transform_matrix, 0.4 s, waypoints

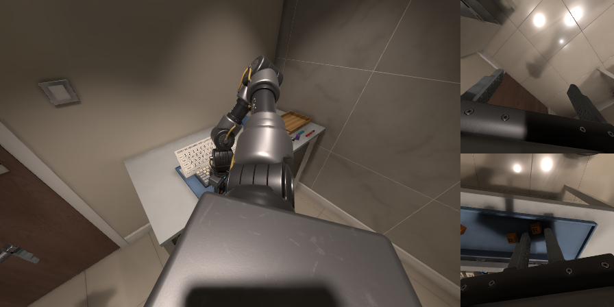R 254 -507 28, 13 -3 -99, 23 97 0, 25. L 642 -7 117, 0 0 -100, 0 100 0, 110. Head -74 39. Camera 74 -83 617, 22 -74 -63, -96 -28 0
right matrix: -0.964 0.229 0.132 0.254 0.227 0.973 -0.029 -0.507 -0.135 0.002 -0.991 0.028; gripper: 0.025
left matrix: -1.000 0.000 0.000 0.642 0.000 1.000 0.000 -0.007 0.000 0.000 -1.000 0.117; gripper: 0.110
head: -1.288 0.686

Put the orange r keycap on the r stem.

right matrix: -0.964 0.229 0.132 0.255 0.227 0.973 -0.030 -0.507 -0.136 0.001 -0.991 0.026; gripper: 0.012
